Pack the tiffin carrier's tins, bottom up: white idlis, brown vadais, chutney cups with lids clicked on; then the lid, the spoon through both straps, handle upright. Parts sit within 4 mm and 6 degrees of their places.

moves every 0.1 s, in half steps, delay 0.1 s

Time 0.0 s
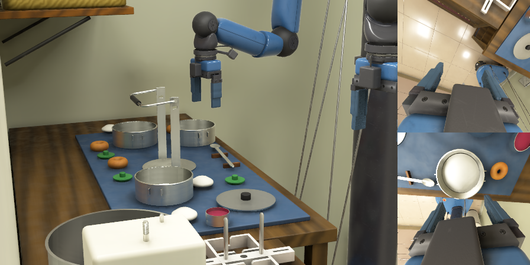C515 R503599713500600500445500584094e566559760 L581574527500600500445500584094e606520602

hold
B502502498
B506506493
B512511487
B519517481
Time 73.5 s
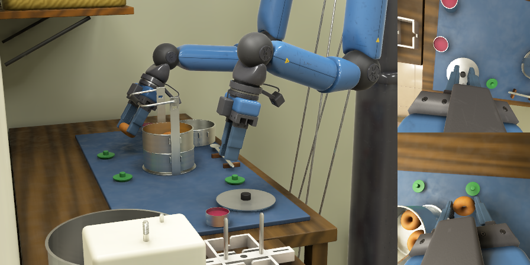C515 R448607669452582468445500583050e549558722 L514598576475597492470500595022e594559624

hold
hold
L500498500
hold
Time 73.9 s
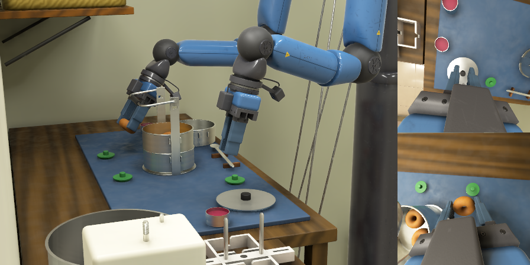C515 R448605669452582468445500584050e549555722 L514596576475597492470500595022e594556624

R502498501
R514498509501502496500
R530500517503504492500
R556498528506508487500
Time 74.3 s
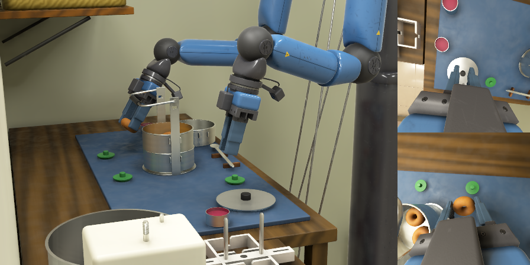C515 R450605671453583469446501584050e550555722 L514596576475597492470500595022e594556624

R581494536509514480500
R593486532511524474500
R595478518514534473500
R588472496514540471500
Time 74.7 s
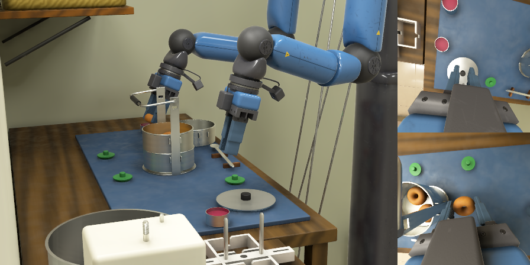C515 R468603677464591481459502591050e559556726 L515596576475597492470500595022e594556624

R575468479512546470500
R558470461508552471500
R542474447503554472500
R526478437501554473500
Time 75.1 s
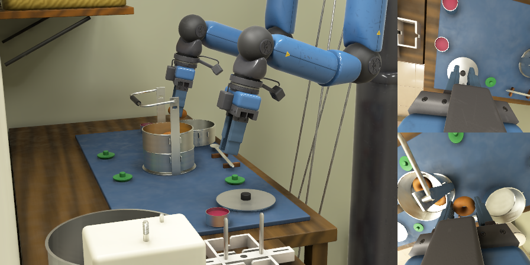C515 R483596672481598498495501600050e557556723 L515596576475597492470500595022e594556624

R513482431498554474500
R504488427495554477500
R498492425493554478500
R494498424490554480500
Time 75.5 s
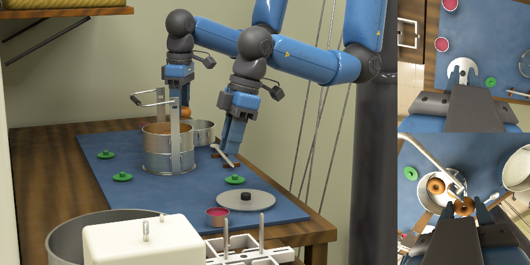C515 R486593656499600500536500593050e545552711 L514596576475597492470500595022e594556624

R493502428489550482500
R494510445489538488500
R495518465492526493500
R500514483495514496500
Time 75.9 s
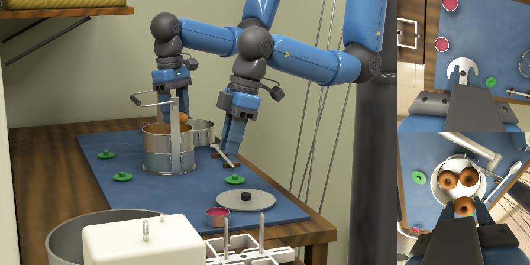C515 R484595642510599492565500576050e536548702 L514596576475597492470500595022e594556624

hold
R500500500
hold
hold
R499514502
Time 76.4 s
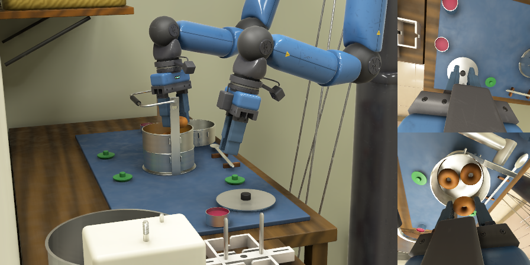C515 R484596641511599490568500574050e535547701 L515596576475597492470500595022e594556624

R499534502500498500500
R499546502
R499550502
R499542502
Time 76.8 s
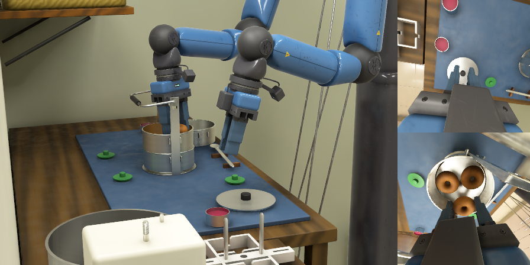C515 R484603641511599490567500574050e536547702 L515596576475597492470500595022e594556624

R500530500500500500506
R500516500
hold
hold
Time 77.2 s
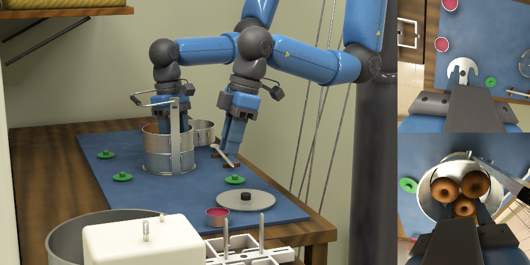C515 R484610641511599490567499574050e535547702 L514596576475597492470500595022e594556624

hold
hold
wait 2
R500478500
R500458500
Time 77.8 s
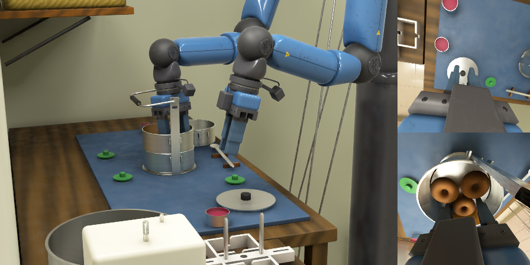C515 R484610641511599490567500574056e535547702 L514596576475597492470500595022e594556624

R500444500
R503440503499496502500
R508452520502480505500
R517474544508464509500
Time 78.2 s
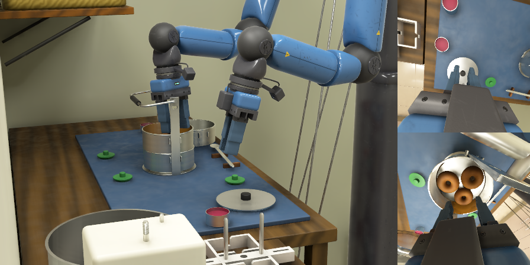C515 R484599641510599490566501575056e536548702 L514596576475597492470500595022e594556624

R522490565510446514500
R528500579509430518500
R528504584506424521500
R529506582503424522474
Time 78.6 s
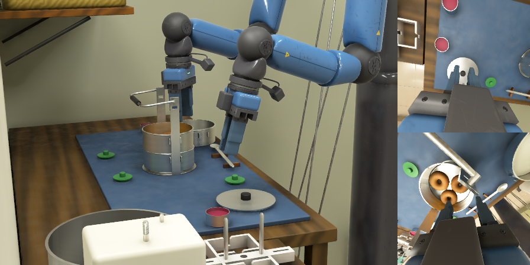C515 R489595654502600498531501595056e544552710 L514596576475597492470500595022e594556624

R530508580501424522500
R528510577499424523500
R529514576495424521500
R530518574491424520500
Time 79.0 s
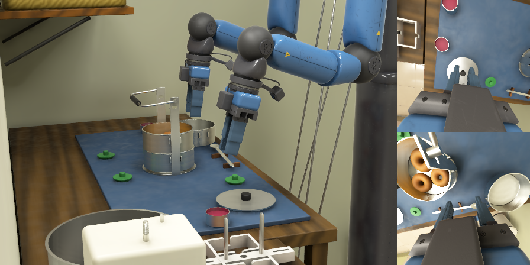C515 R495597672486599495473501596047e562556727 L515596576475597492470500595022e594556624

R531518570489426520500
R532516568488430517500
R529516563487434514500
R529518557485436512500
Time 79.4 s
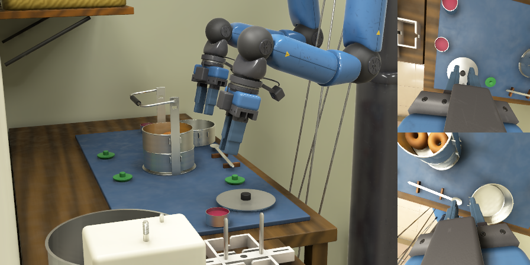C515 R502601689480595476426501567030e584553739 L515596576475597492470500595022e594556624

R524524546489448509500
R515532530494466506500
R509528516497482503500
hold
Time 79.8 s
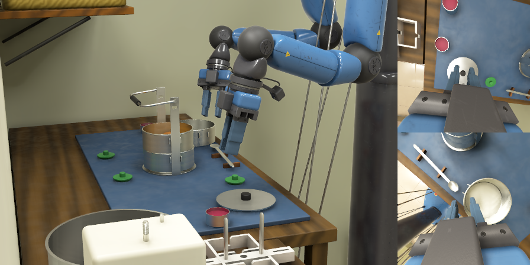C515 R507606699485591461406500534030e595551733 L515596576475597492470500595022e594556624

hold
hold
R502522501
R504544499501502498500
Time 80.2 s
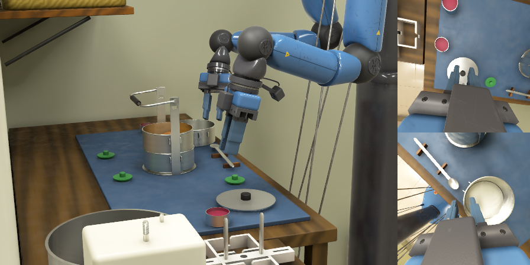C515 R508608699486591460405500532030e595551732 L514596576475597492470500595022e594556624

R503550499
R500546500
R499528502
hold
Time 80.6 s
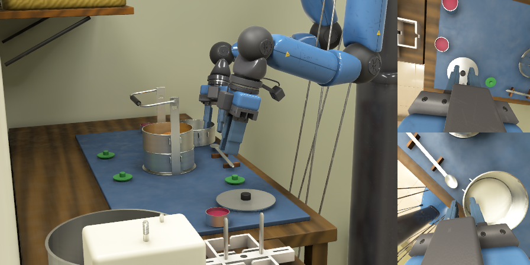C515 R508618699487591460405500532030e594551732 L515596576475597492470500595022e594556624

R502500501
R503500499500500500470
hold
hold
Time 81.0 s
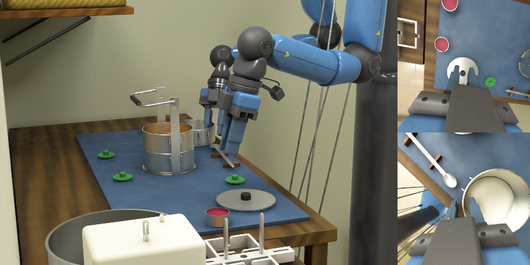C515 R508619699487591460405500533030e594551732 L515596576475597492470500595022e594556624

hold
hold
hold
hold
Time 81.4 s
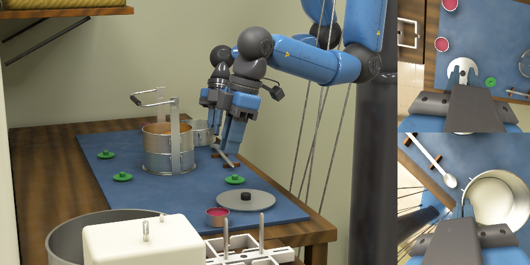C515 R508619699487591460405500533007e594551732 L514596576475597492470500595022e594556624

hold
R500480500
R499456497
R498430487500502500500
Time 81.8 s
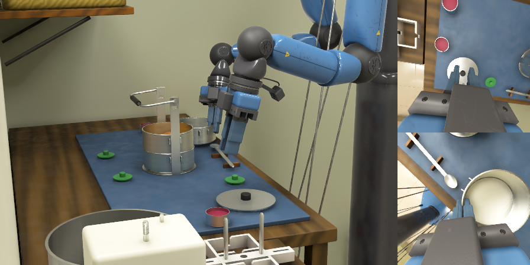C515 R508616699487591460405500533006e594551732 L514596576475597492470500595022e594556624

R495410471500506500500
R493404453501508503500
R493408440501510504500
R492410436499510504500
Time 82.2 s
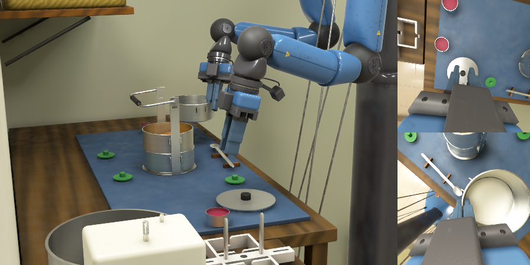C515 R507597691483591462407499537006e593551737 L515596576475597492470500595022e594556624

R491412434498512506500
R490414431498512506500
R487416428498510506500
R482426422501508504500
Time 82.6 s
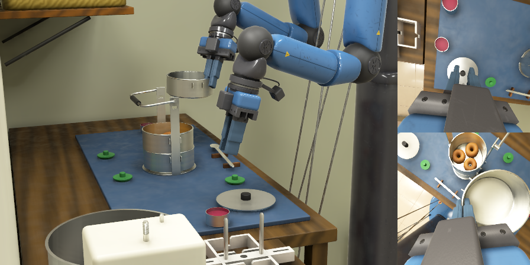C515 R505577676476590463411495546006e582554740 L515596576475597492470500595022e594556624

R477440412501506503500
R469460405501504498500
R464476401501500496500
R462490400501494496500
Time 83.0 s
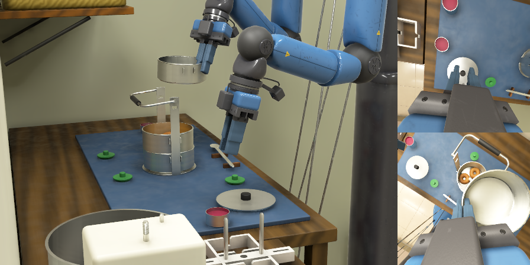C515 R499566656474590465413494549006e563556728 L515596576475597492470500595022e594556624

R462502407501492498500
R470512433499494497500
R480516459
R491510482500498500500
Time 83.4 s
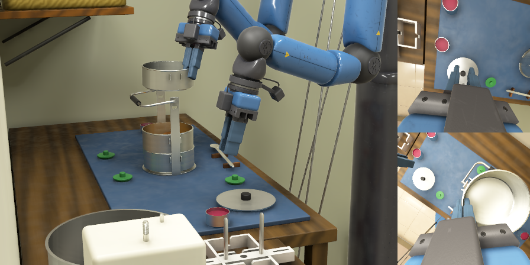C515 R492567638479591465411497546006e550554712 L514596576475597492470500595022e594556624

R499502497
hold
hold
hold
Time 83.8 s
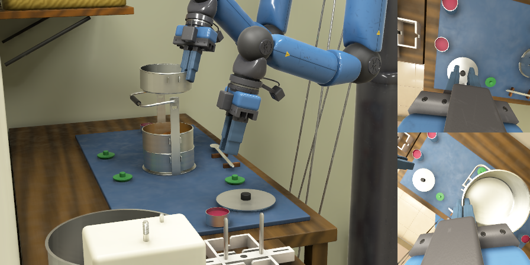C515 R491568637479591465411496545006e549553711 L515596576475597492470500595022e594556624

hold
R502506501499500496500
R503510499498500493500
hold
hold
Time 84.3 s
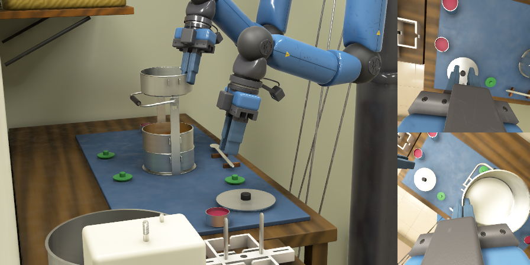C515 R492569637482592464411500545006e549553711 L514596576475597492470500595022e594556624

hold
R502508501500502500500
R502516501501502498500
R502520501
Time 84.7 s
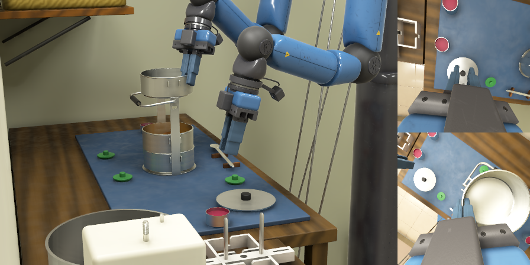C515 R492571637482592464411500546006e549553711 L514596576475597492470500595022e594556624

R501520503
R501520503
R500518500
R500518500
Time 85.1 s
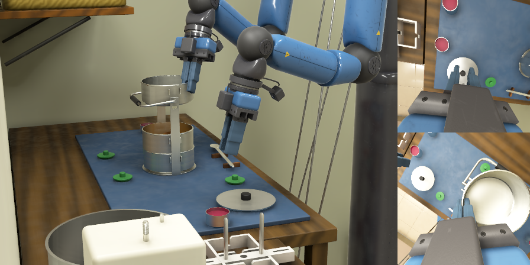C515 R492575637482592464411501546006e550554713 L514596576475597492470500595022e594556624

R500516500
R500510500
hold
hold
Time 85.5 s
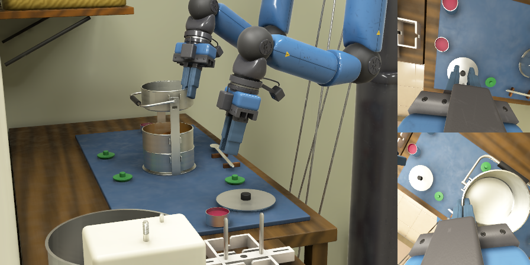C515 R492578637482592465411500546006e551554714 L514596576475597492470500595022e594556624

hold
R500518500
R500540500499498502500
R500554500
R499558502
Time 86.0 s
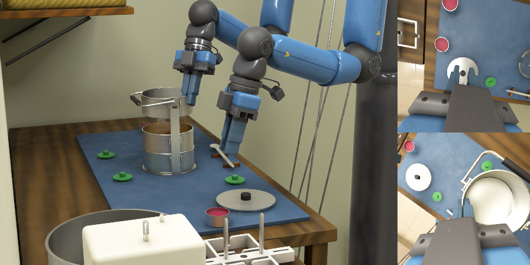C515 R492584637482592464411500545006e552554715 L514596576475597492470500595022e594556624

R501548503
R500530500500500500516
R500514500
hold
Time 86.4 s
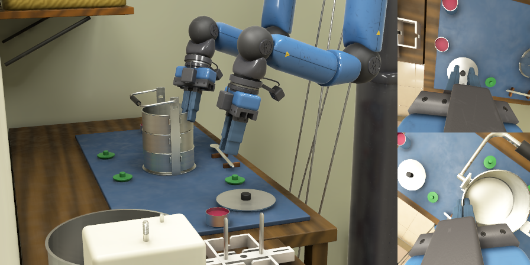C515 R492594637482592464411500545006e554555717 L514596576475597492470500595022e594556624

R502500501
hold
hold
hold
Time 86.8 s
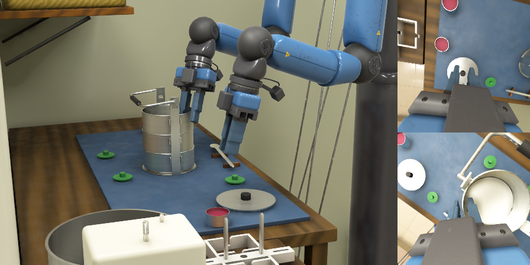C515 R492594637482592464411500545022e554555717 L514596576475597492470500595022e594556624

hold
R500482500 L502506518500502500510
R500462500 L504516537499506502500
R499452504 L508528564499512504500
R499452510502502501500 L511536586498518506500
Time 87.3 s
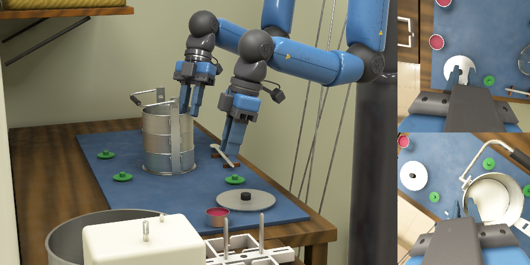C515 R492588637482592464411500545022e554555717 L515598582474596493473500596031e597556626

R494464536503506499500 L512542601497520508500
R488482566503508499500 L511544605499520508500
R481496593503510497500 L511544599499518508500
R477504610505512498500 L510540588500516506500
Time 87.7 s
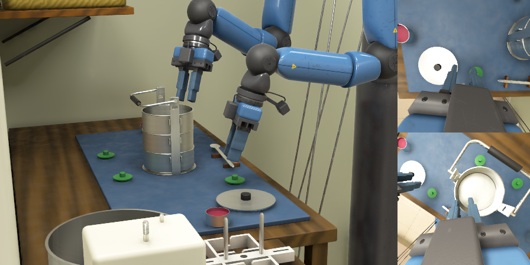C515 R490582648481592467413500549022e554555718 L517608604469595495487501599032e610555631

R473510616505514498500 L506538557501512504500
R469512614506514496500 L502534526
R467514614506514496500 L501522509502502501500
R466516613505514498500
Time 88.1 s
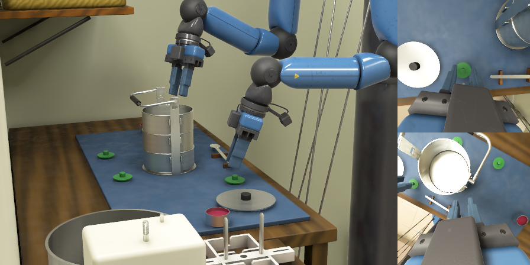C515 R483584673481594472418501558022e560556726 L519616614466594497494501600032e617554630

R466516611507514498500
R466518613507514498500
R465518615505514498500
R465518615506514496500
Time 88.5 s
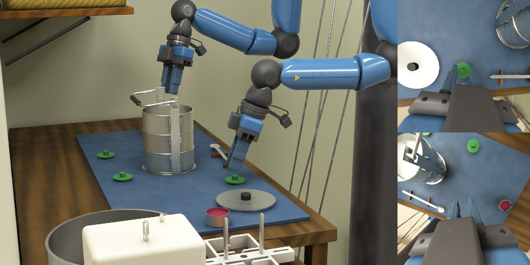C515 R476588698480595477425500566022e562556728 L519616614466594498495500600032e617554630

R466522607506512496500
R469526595505512498500
R477530566504508499500
R488530534503504499500
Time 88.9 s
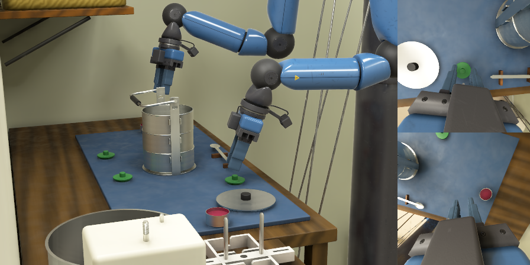C515 R469593720481596481431500572022e558556729 L519616614466594498495500600032e617554630

R495518513
hold
R500500500
hold
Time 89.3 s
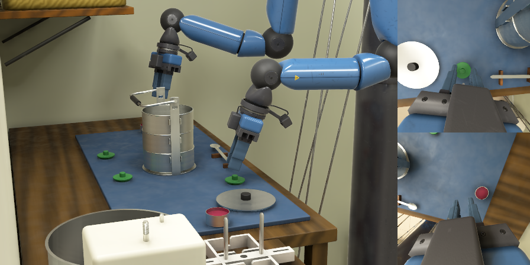C515 R468596723481596482432500573022e557556729 L519616614466594498495500600032e617554630

L500502500
L500512500
L500522500
L500528500
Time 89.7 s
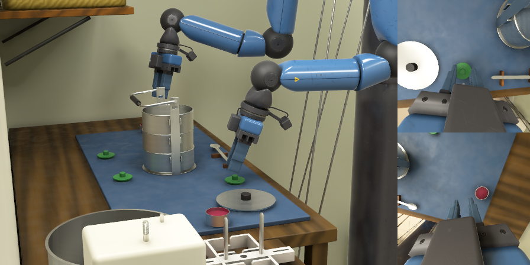C515 R468596723481597482432500573022e557556729 L519618614466594498495500600032e617554630

L500526500
L502516501
hold
hold
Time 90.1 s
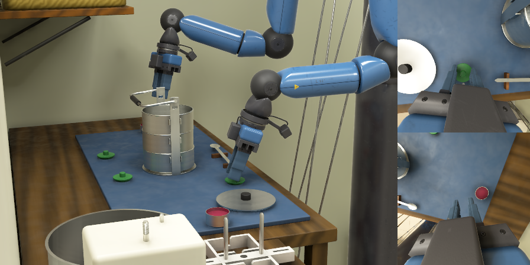C515 R468596723481597482432500573022e557556729 L519623614466594498495500600032e616554630

L500500500500500500468
hold
hold
hold
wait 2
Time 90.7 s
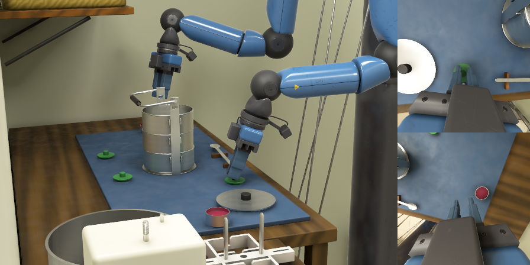C515 R468596723481597482432500573022e557556729 L519623614466594498495500600014e616554630

hold
hold
L500478500
L498458493
L494458468500498500500
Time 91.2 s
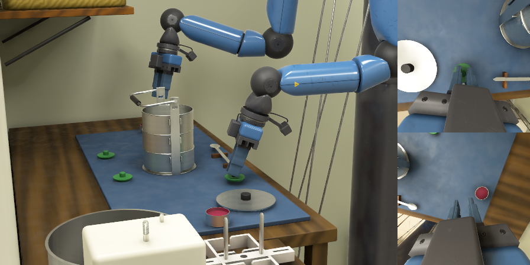C515 R468596723481597482432500573022e557556729 L518619614466594498495500600014e617554630

L489464439500494500500
L484476412500492500500
R500500500 L477486393500492500500
L476490384500490500500
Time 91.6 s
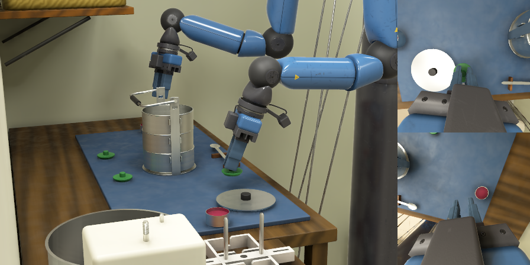C515 R468596723481596482432500573022e557556729 L516613599466594497490500600014e611555631

L476490384498490499500
L478490385498490499500
L479492387498490499500
L479492389498490499500
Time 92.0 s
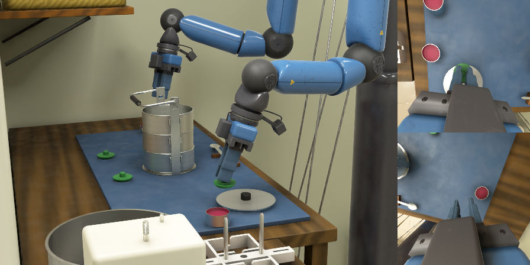C515 R468596723481596482432500573022e557556729 L511611573466594495483499599014e597556625

L479494395498492499500
L484504423498494499500
L492514455500496500500
L496512480
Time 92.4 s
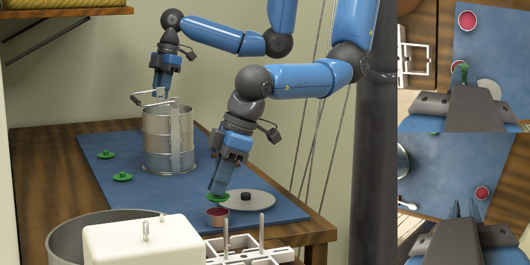C515 R468596723481597482432500573022e557556729 L507611553467594493478500598014e585555614

hold
hold
hold
hold
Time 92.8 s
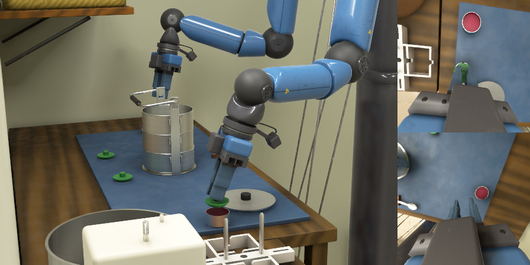C515 R468596723481596482432500573022e557556729 L507612552466594492477500597014e583554612

hold
L500514500
L500526500498500499500
L500524500
L502520501
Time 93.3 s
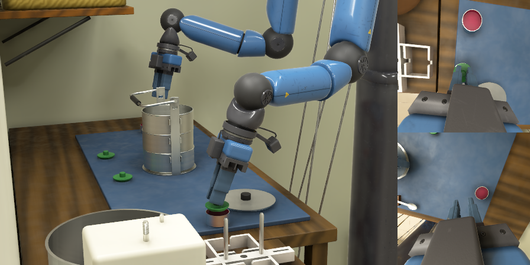C515 R468596723481597482432500573022e557556729 L506615552467594492478500597014e583554612

L502518501
L500520500
L502526501
L500532500
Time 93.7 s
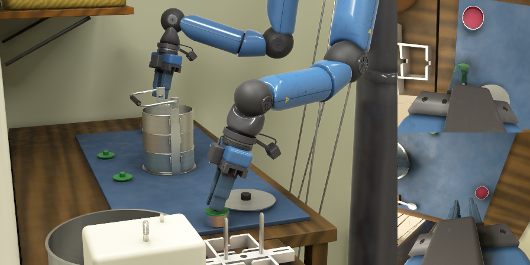C515 R468596723481596482432500573022e557556729 L507618552466594491478501597014e583554612

hold
hold
hold
L502512501
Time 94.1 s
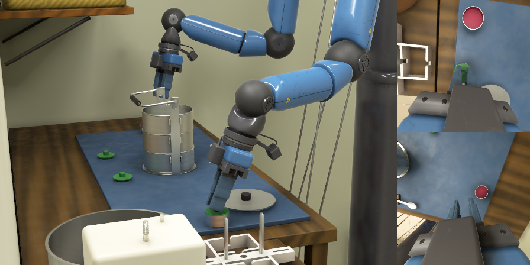C515 R469596724481596482432500573022e558556729 L507618552465593491477501597014e583554612

L501490503
L499456515
L497424528501504498500
L496424560500508500500
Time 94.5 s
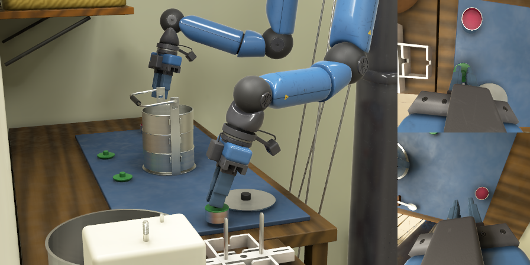C515 R468596723481597482432500573022e557556729 L506614553467594492477501597014e584555613

L495434587502510501500
L491444600502512501500
L488452604500514500500
L487454601500514500500
